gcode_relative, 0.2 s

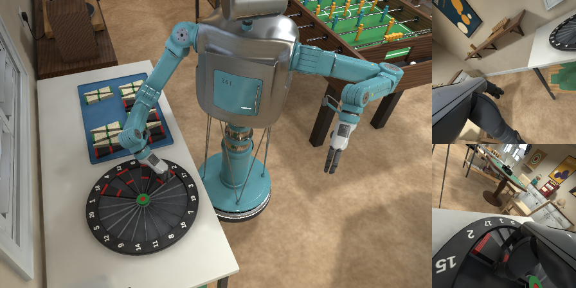R 483 -195 40, -4 1 -100, 25 97 0, 17, tips 15 25 124, 15 69 125, 7 44 63. L 353 399 271, 0 0 -100, -100 0 0, 96, tips 15 12 123, 21 -106 124, 4 -106 125. Base. Camera 1184 243 1149, -64 -20 -74, -32 95 3

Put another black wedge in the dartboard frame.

T1 G91 G1 X-0.5 Y-0.3 Z-4.1 A-0.1 B-1.5 C0.0 S1.8
